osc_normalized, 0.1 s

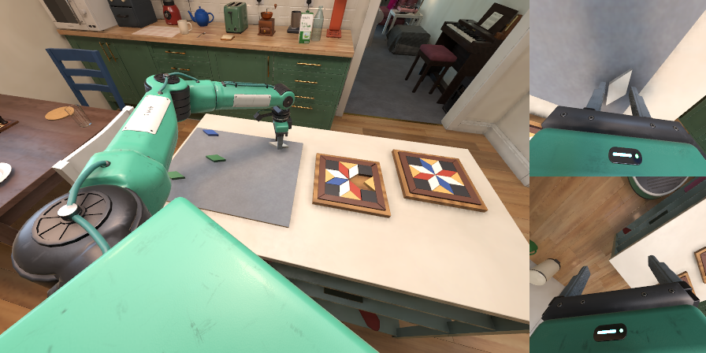R 458 -460 309, 0 0 -100, 0 100 0, 110. L 684 407 29, 0 0 -100, 73 68 0, 44. Base. Head 38 49. Camera 116 47 584, 51 40 -76, 61 -79 0

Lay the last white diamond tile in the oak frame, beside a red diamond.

[0.000, 0.000, 0.000, 0.000, 0.000, 0.000, -1.00, 0.000, -0.002, -0.003, 0.000, 0.000, 0.000, 0.92, 0.000, 0.000, 0.000, 0.000, 0.000]
